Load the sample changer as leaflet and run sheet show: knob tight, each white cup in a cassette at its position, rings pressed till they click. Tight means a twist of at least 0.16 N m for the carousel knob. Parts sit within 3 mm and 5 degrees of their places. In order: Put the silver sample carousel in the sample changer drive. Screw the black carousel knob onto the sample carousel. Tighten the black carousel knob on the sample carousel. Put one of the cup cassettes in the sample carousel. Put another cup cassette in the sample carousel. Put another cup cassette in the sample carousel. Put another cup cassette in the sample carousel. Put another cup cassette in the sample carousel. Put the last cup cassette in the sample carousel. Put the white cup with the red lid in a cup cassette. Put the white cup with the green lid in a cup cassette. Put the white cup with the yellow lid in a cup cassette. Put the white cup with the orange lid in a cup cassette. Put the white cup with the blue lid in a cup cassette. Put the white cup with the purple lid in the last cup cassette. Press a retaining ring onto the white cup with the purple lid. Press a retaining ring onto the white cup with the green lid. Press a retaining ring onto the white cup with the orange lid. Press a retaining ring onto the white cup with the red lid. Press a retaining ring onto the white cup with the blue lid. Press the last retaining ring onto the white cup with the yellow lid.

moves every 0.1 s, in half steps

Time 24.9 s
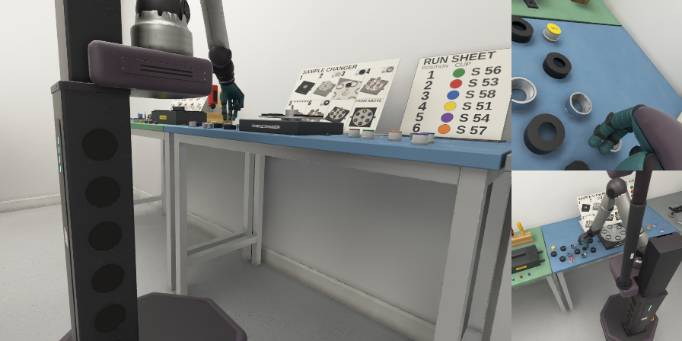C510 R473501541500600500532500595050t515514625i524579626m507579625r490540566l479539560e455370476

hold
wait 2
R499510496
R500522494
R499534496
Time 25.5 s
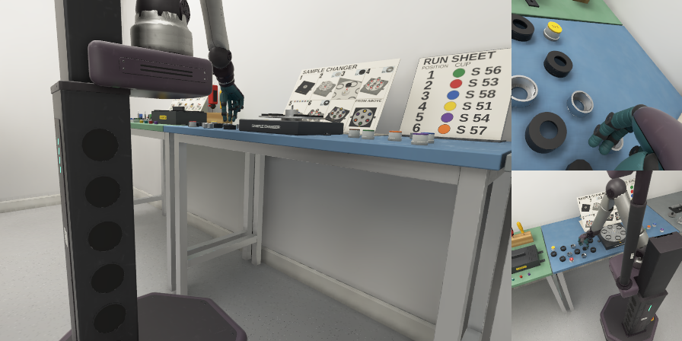C510 R473503540500600500532500595050t515514625i524579626m507579625r490540566l479539560e455371477

R499534496
R499524497
hold
hold
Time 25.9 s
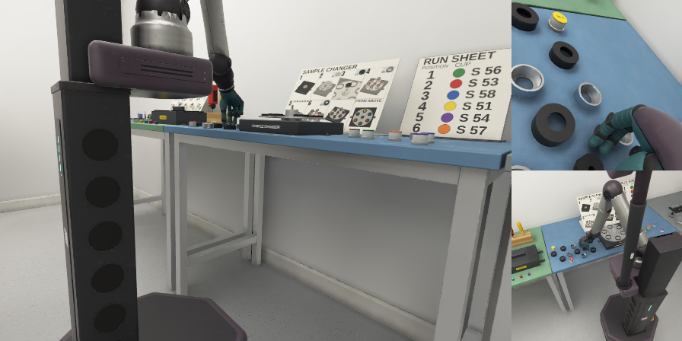C510 R473508540500600500532500595050t515514625i524579626m507579625r490540566l479539560e457374481

hold
R501500498t500506500i500494500m500494500
Rt500512500i500488500m500488500
Rt500512500i500487500m500488500
Rt500501500i500498500m500499500
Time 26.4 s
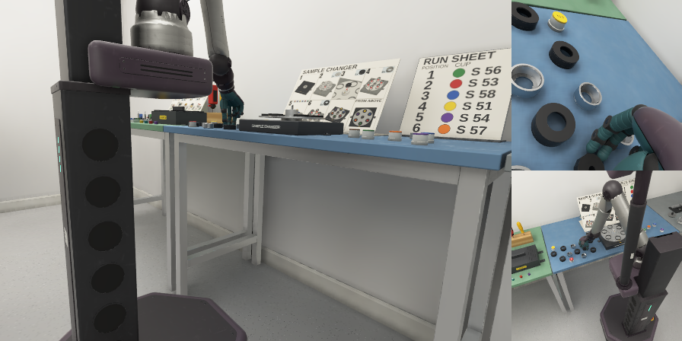C510 R473508540500600500532500595031t515523625i524569626m507569626r490540566l479539560e457375481

Rt501509498i499496499m499496499r500500499l500500499
Rt502520494i499491497m499491496r500500497l500500497
R501486498500498500500t503530489i498484495m499485494
R504470495t502528490i498484495m500485494r500500497l501500497
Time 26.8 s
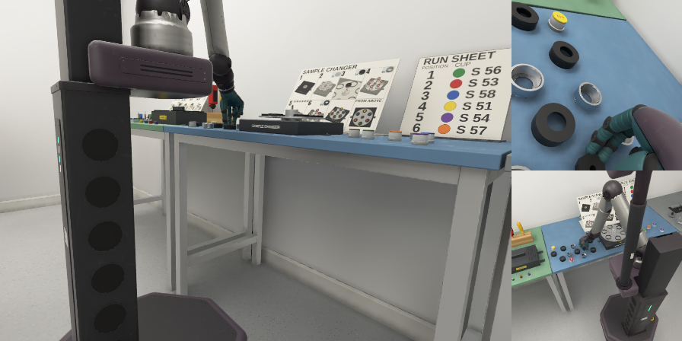C510 R473507540500600500532500595026t516527624i524568625m506569625r490540563l479539557e457374481

R515448486500488500500r500500497l501501498
R528438473499480502500t502526491l501501498
R540442467499472502500t502525491i498486496r500500497l500500498
R543456465500470500500t501524492i498487496m499486495l500500498
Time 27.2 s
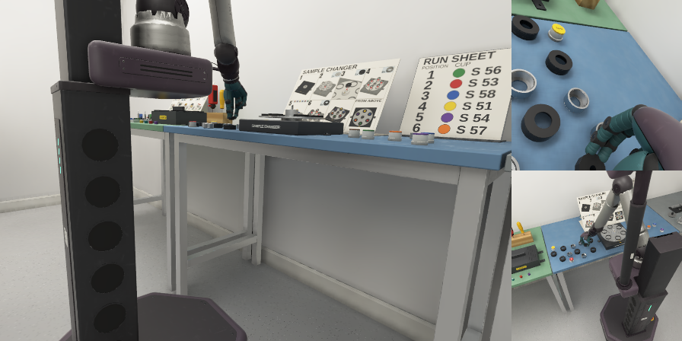C510 R477498537500600500522500597026t515527624i524567625m506568625r490540560l479540555e466369469

R540466467500470500500t501523493i498488497m499487496r500501497l500500498
R538470468500470500500t501522493m500488496l500501498
R540472467500470500500t501520494i499489497m500489496r500501498l500501498
R545472464500470500500t501519494r500501498
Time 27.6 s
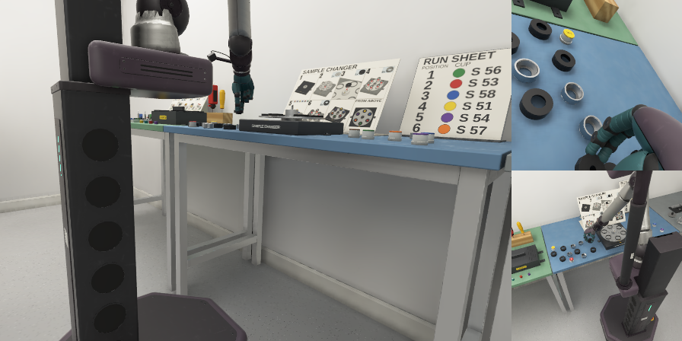C510 R484493532500600499504501600026t515526624i524567625m506568625r490541558l479541552e484369453

R550474461502468501500i499490497l500501499
R550472461501468503500t500518495r499501499l500501499e609564377
R556472457501464503500t500519494r499502499e597574376
R570468445499454502500t500520494e594596364
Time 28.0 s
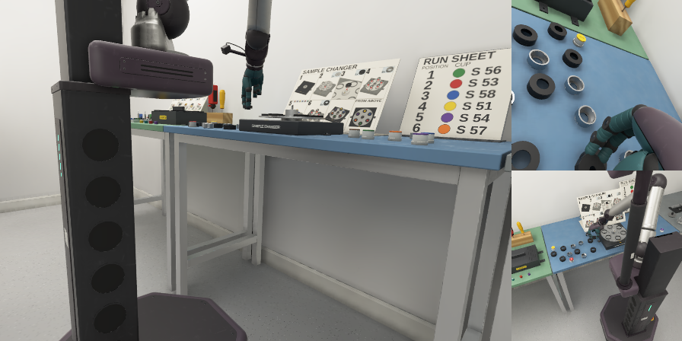C510 R493488525500600499484501599026t515526624i524567625m506568625r490542556l478542551e503379432

R587466431500442500500t501521494e590620357
R601464421502434501500i498490497e576630367
R605466416501432503500t501522493
R605472416499430502500
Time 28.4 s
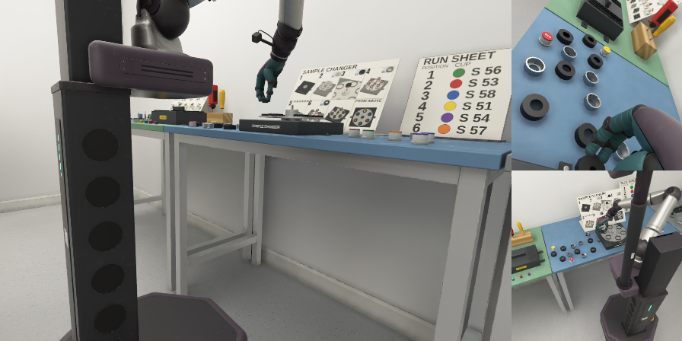C510 R509482513501600500449500586026t515526624i524567625m506568625r490543556l478542551e517400408

R599480420499434502500
R588488429499446502500
R571498443497460501500
R546510460498476499500
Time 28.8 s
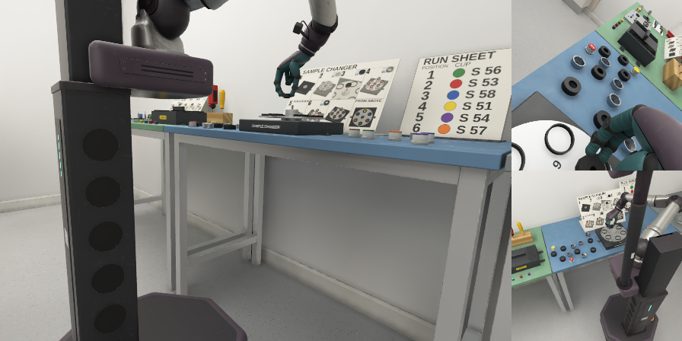C510 R526479500500600501423499564026t514526624i524567625m506568625r490543556l478542551e521412403

R526518479
R509514492498496499500
hold
hold
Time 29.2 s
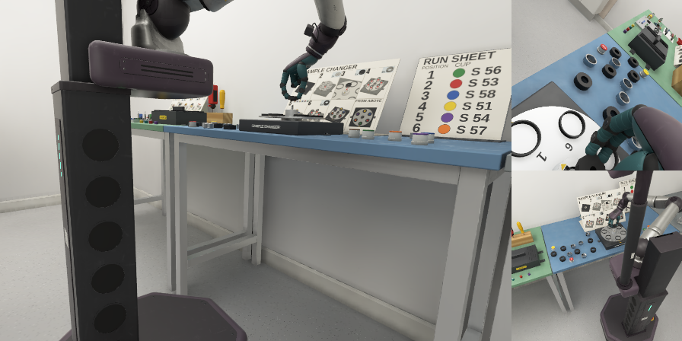C510 R530482497500600501420500559026t514526624i524567625m506568625r490543556l478542551e522414403

R498500499498500499500
hold
R496502499
R494510498
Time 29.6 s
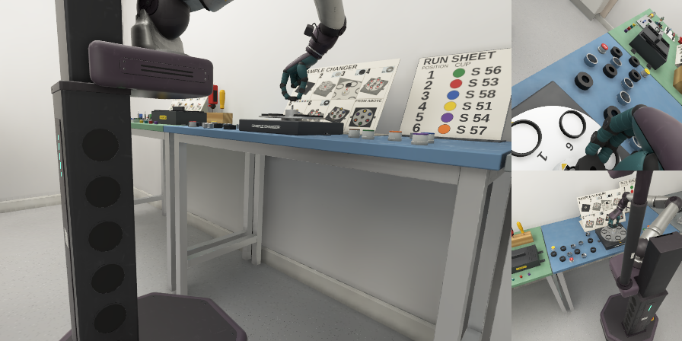C510 R530482497500600500420500559026t514526624i524567625m506568625r490543556l478542551e522414404

R492516498
R494518498
R496516499
R498514499
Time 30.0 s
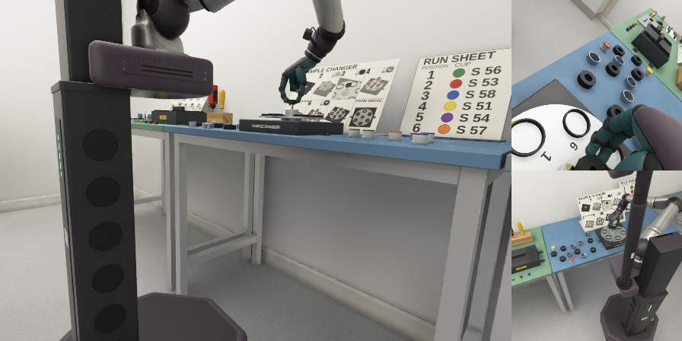C510 R529485497500600500420500559026t514526624i524567625m506568625r490543556l478542551e522415403

R498514499
R498514499
R498514499
hold
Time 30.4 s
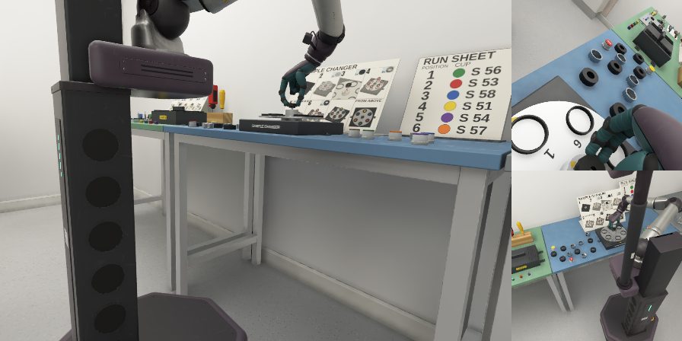C510 R529488497500600500420500559026t514526624i524567625m506568625r490543556l478542551e523416403

hold
R497502501500540500500e484486470
R497502501500582500500t503527491i498488497m500487495
R498502499500612500500t503528491m500487495
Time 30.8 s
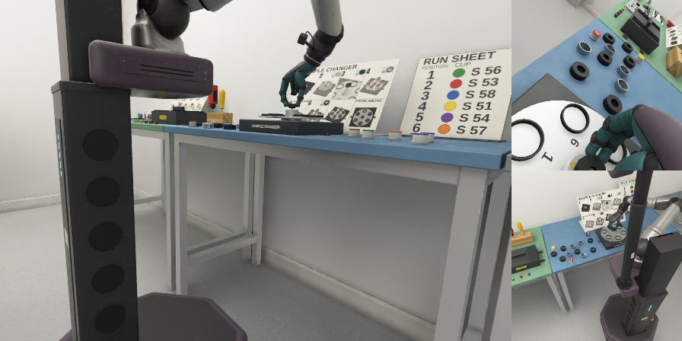C510 R529488497500600500433500574026t514525624i524566625m506568624r490543556l478542551e521413399

R498502499500618500500
R498502499500620500500i498487496
R498502499501618498500
R498502499501608498500
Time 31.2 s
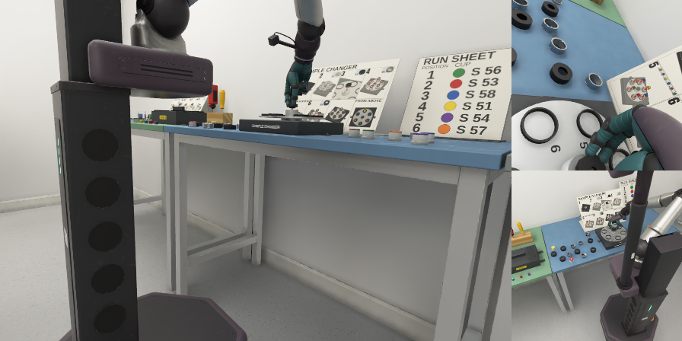C510 R529488497499600499499501600026t514526624i524566625m506567624r490543556l478542551e507391399

R499504497501594498500
R499504497500582500500
R499502497500568500500
R499502497501556498500
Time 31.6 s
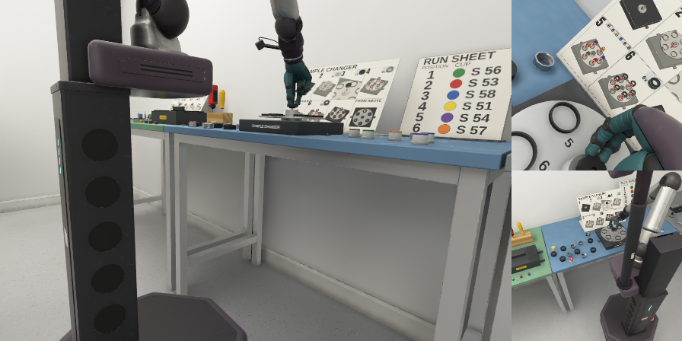C510 R529488498499600500548501587026t514526624i524566625m506568624r490543556l478542551e490370422

R497502495501548498500
R497502495498546499500
R499502496498546499500
R499500496498538499500
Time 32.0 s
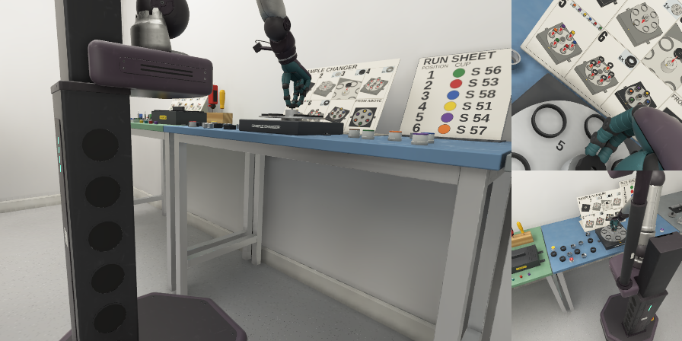C510 R529488498500600500571500570026t514526624i524566625m506568624r490543556l478542551e477363440

R499500496501524498500
hold
hold
hold
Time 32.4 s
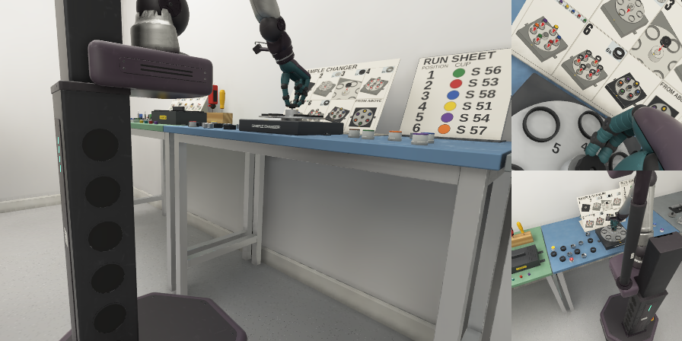C510 R529488498500600500578500563026t514526624i524566625m506568624r490543556l478542551e472363447

R503500522499496502500t503523493i498490498m500489497
R511500545499492502500t501509498i499496499m500496499
R519500559500490500500t500499500i500502500m500501500
R530500558501490498500t502501500i501508501m500506501
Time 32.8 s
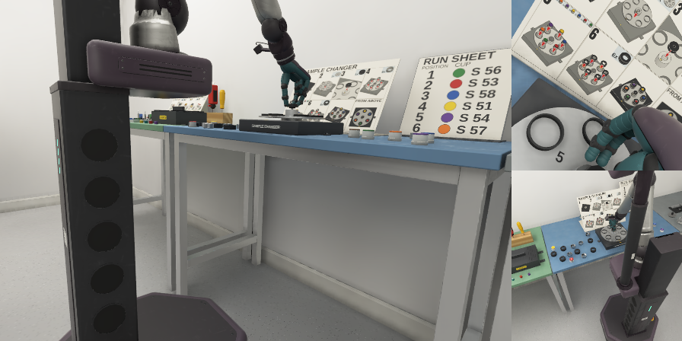C510 R529488502499600499576501565031t515517625i523562624m506564624r490543556l478542551e474364449

R540502540501490498500t499503499i501509501m500509501
R542500520503488499500t497497499i501512501m500511501r500499502l500500502
R539498498503488499500t497495499r500498506l501498505
R535496482501488498500t496494499i500507500m500506500r500499505l501497505
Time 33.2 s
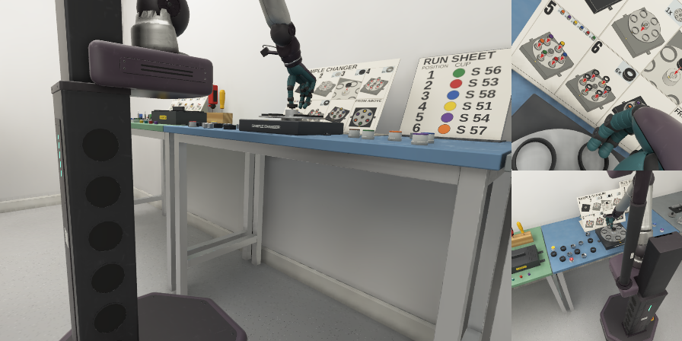C510 R536488508500600500571500570043t518517624i524576625m506577625r490542558l478542553e481366449

R523498467500488500500t495494500r500499503l501498505
R511498459500488500500t494493500m500501500r500498504l500500503
R493500458500488500500t494491500l500500502
R477502461500488500500l500500502
